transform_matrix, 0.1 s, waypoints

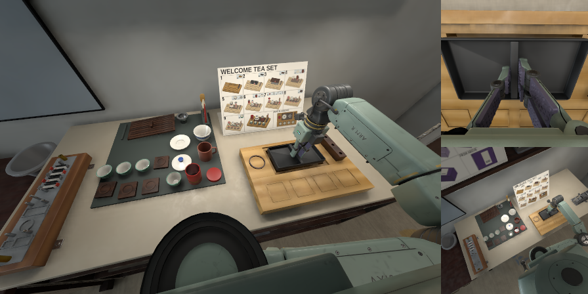R 529 -383 62, -1 -1 -100, 1 -100 1, 11. Base. Head -11 50. Camera 232 -15 530, 63 -12 -77, -19 -98 0
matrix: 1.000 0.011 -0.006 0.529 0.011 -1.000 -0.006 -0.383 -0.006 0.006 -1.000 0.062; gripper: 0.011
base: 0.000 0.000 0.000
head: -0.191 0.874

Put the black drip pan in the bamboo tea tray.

matrix: 1.000 0.012 -0.005 0.529 0.012 -1.000 -0.006 -0.383 -0.006 0.006 -1.000 0.041; gripper: 0.000
base: 0.000 0.000 -0.001
head: -0.192 0.869
